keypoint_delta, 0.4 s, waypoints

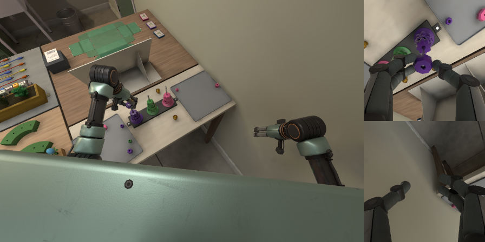R 374 644 249, 3 95 30, -100 0 10, 48, tips 0 -33 146, 12 32 146, -12 32 147. L -265 642 402, 2 99 12, -99 0 13, 26, tips 0 22 146, 12 -21 147, -12 -22 147. Base. Camera 815, 0 90 44, 100 0 0

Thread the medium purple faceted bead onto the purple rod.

R500500500504500500495500501t500500500i500500500m500500500 L500542500515501498486501502t500488496i500509498m500510497 B500500500
